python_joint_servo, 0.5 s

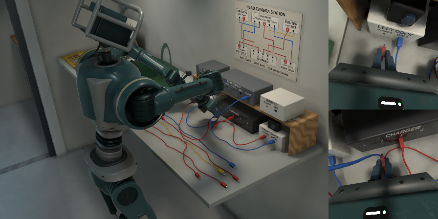R joints 88 -2 -119 76 -124 60 -83, 560 48 49, 57 -1 -82, -1 -100 1, 11. L joints 93 47 -124 100 -136 45 -98, 559 251 50, 57 2 -82, 1 -100 -1, 11. Torso joints 484. Base. Camera -390 -1240 933, 40 79 -46, 86 -49 -9
right.servo_j([1.544, -0.032, -2.080, 1.318, -2.162, 1.044, -1.453])
right.gripper.move(0.011)
left.servo_j([1.615, 0.815, -2.157, 1.750, -2.379, 0.791, -1.715])
left.gripper.move(0.011)
torso.move(0.484)
base.move(0.000, 0.000, 0.000)

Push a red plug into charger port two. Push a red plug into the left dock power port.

right.servo_j([1.539, -0.022, -2.082, 1.302, -2.160, 1.018, -1.477])
right.gripper.move(0.000)
left.servo_j([1.612, 0.812, -2.157, 1.729, -2.368, 0.770, -1.732])
left.gripper.move(0.000)
